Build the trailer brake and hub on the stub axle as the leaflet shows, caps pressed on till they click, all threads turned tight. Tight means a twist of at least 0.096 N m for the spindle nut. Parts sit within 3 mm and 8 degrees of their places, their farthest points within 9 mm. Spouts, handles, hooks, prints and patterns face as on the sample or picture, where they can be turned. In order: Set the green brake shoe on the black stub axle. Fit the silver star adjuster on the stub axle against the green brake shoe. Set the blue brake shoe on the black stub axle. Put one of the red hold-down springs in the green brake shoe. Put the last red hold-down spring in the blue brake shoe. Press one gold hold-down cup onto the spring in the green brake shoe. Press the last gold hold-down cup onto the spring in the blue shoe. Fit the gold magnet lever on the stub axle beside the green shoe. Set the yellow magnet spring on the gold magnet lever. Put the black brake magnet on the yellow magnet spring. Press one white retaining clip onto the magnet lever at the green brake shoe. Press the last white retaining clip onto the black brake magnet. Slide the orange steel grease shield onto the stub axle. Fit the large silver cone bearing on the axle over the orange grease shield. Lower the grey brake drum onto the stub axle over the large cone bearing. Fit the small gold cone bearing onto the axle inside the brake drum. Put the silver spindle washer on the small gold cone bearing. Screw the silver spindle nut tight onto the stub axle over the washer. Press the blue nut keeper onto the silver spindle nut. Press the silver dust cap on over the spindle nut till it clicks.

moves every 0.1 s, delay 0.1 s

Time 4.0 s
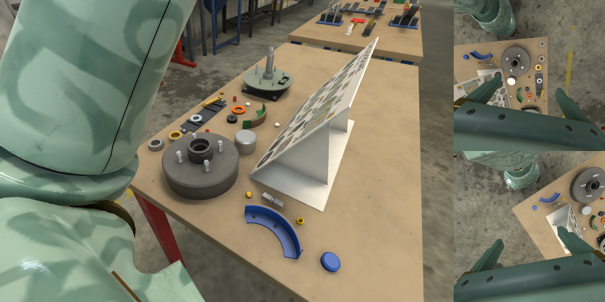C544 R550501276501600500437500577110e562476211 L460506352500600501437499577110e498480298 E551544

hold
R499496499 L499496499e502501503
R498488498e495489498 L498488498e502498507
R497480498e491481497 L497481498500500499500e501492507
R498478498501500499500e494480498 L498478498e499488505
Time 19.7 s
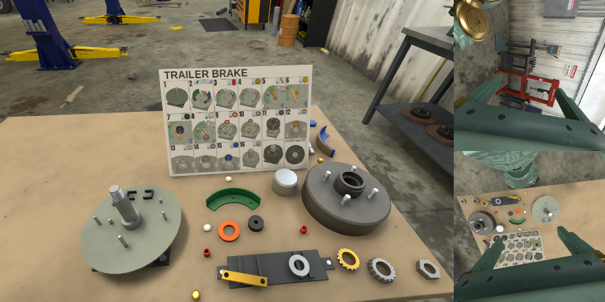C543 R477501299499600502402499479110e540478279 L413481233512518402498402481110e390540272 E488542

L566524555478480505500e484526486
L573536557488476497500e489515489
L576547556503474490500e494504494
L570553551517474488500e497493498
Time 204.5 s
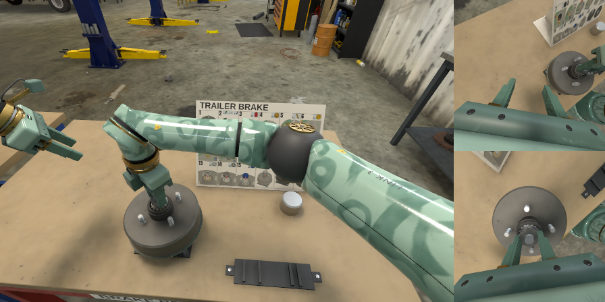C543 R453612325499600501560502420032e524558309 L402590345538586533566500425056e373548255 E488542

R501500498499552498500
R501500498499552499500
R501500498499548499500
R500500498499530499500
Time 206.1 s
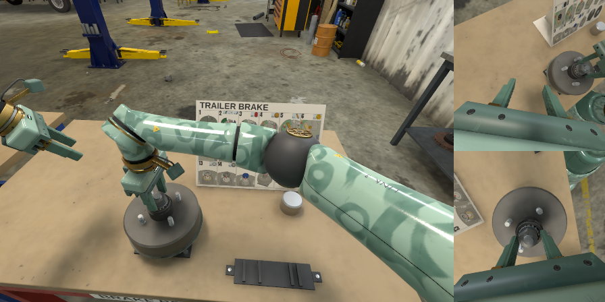C543 R453612325500600500486500401045e524558308 L402589345538586533566500425056e373548255 E488542

R501499500499483500500
R501499500499475500500
R500499500500460500500
R500499500500451500500
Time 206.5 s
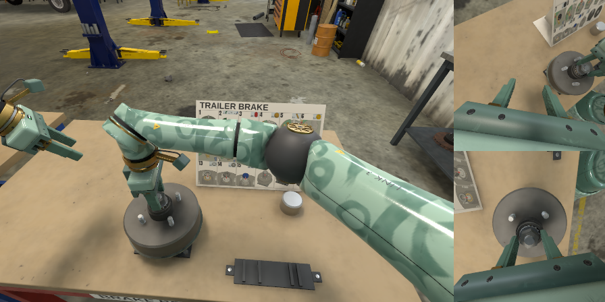C543 R453612325500600500514500401045e524557309 L402589345538586533566500425056e373548255 E488542

R500500499499448500500
R500500499499448500500
R500499500499448501500
R501499500499448501500
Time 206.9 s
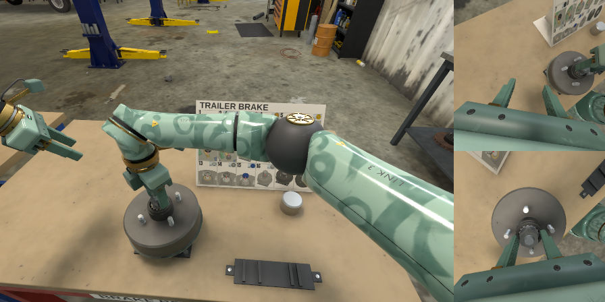C543 R453612325500600500580500439045e524553309 L402589345538586533566500425056e373548256 E488542

R501499500500448500500
R500499499500447500500
R500499499499447500500
R500499500499448500500
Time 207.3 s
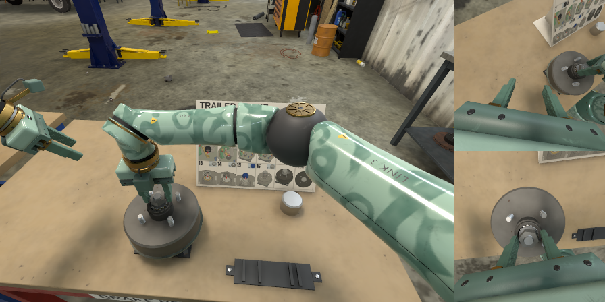C543 R453612325500600500597500526045e523548310 L402589345538586533566500425056e373548256 E488542

R500499500499448501500
R501500500499448501500
R501500500500448500500
R500499499500448500500
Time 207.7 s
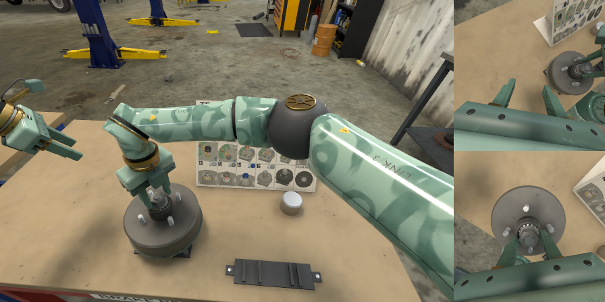C543 R453612325500600500557500582045e523546310 L402589345538586533566500425056e373548256 E488542

R500499499499448500500e500498499
R501499500499448500500
R501500500499448500500
R500500499499447500500
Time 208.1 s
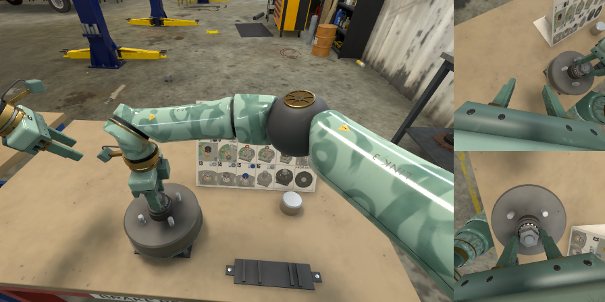C543 R453612325500600500481500598045e523544310 L402590345538586533566500425056e373548256 E488542

R500499500500447501500
R501499500500448501500
R501499500499448500500
R500499500499448500500
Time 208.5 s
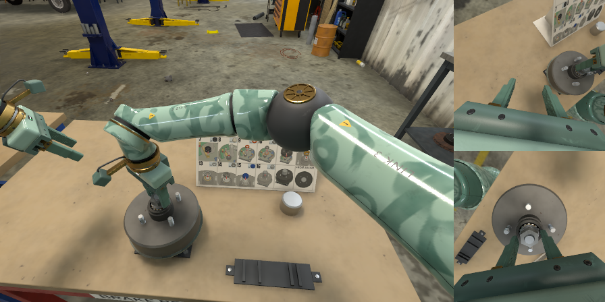C543 R453612325500600500416500554045e523542310 L402590345538586533566500425056e373548256 E488542

R499499500500448500500
R500499499500460500500
R501500499500481500500
hold
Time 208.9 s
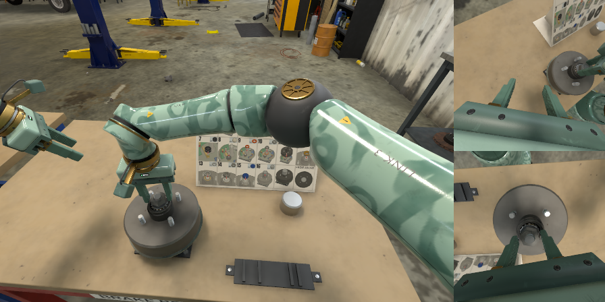C543 R453612325500600500402500481045e522540309 L402590345538586533566500425056e373548256 E488542

hold
R500499499500500500475
hold
hold
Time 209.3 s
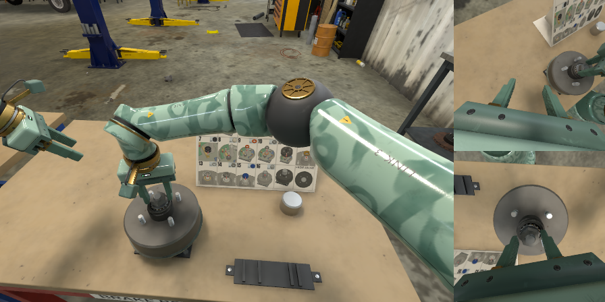C543 R453612325500600500402500479032e522540309 L402590345538586533566500425056e373548256 E488542

hold
R502499500500512499500
R502499500500533499500
R502499500500546500500e502507502
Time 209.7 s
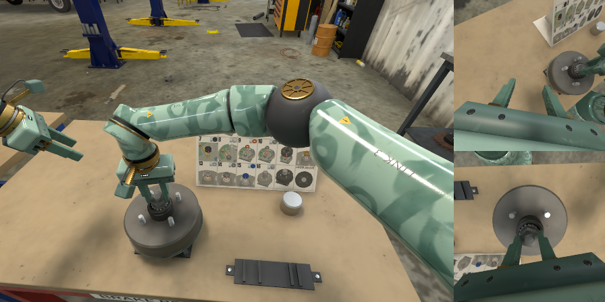C543 R453612325499600500400499494032e522540309 L402590345538586533566500425056e373548256 E488542

R502500500500550499500
R502500500500551499500
R502500500501551499500
R501500500501551499500
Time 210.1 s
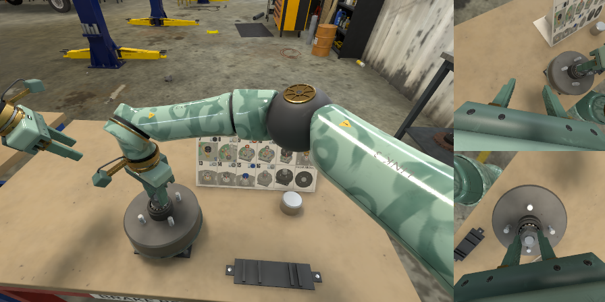C543 R453612325499600500430500571032e523542310 L402590345538586533566500425056e373548256 E488542

R501500500501551499500
R501500500501551499500
R501500500501551499500
R501500500501550499500
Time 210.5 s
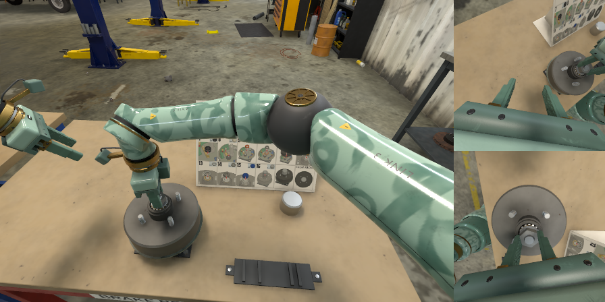C543 R453612325499600500501500600032e523544310 L402590345538586533566500425056e373548256 E488542

R501500500501550499500
R501500500501551498500
R501500500501551498500e499508499
R501500500501550498500
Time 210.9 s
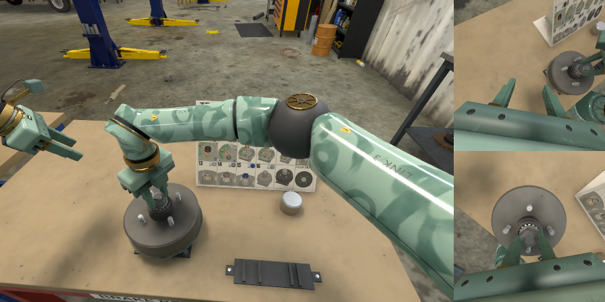C543 R453612325499600500564501577032e524546310 L402590345538586533566500425056e373548256 E488542

R501500500500550498500
R501500500500551498500
R501500500501551498500
R501500500501550498500
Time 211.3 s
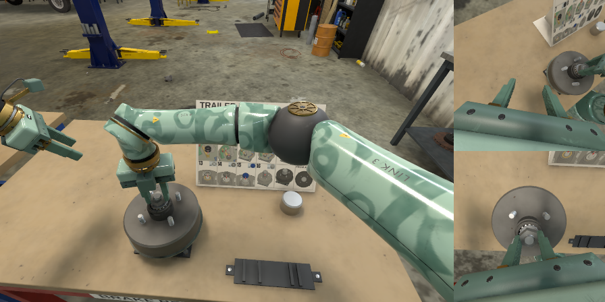C543 R453612325499600500600501501032e524550310 L402589345538586533566500425056e372548256 E488542

R501500500500550498500
R501500500500551498500
R502500500500551498500
R502500500500550498500e498510497
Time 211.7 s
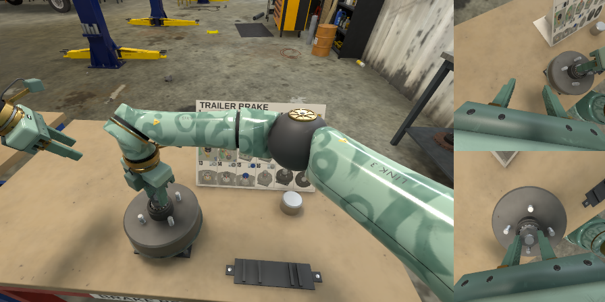C543 R453612325499600500578501438032e524552310 L402589345538586533566500425056e373548256 E488542

R502500500500550498500
R502500500500551498500
R502500500500551498500
R502500500500550499500
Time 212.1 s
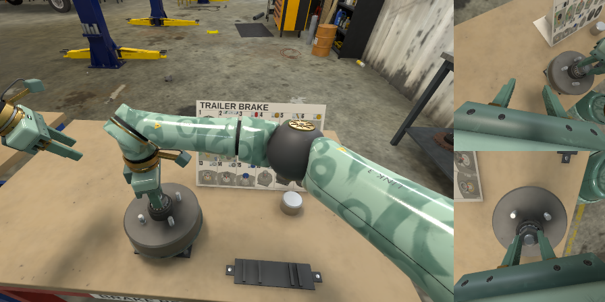C543 R453612325499600500512500401032e525556309 L402589345538586533566500425056e373548256 E488542

R502500499500550499500
R502500499500539499500
R502500499500518499500
hold
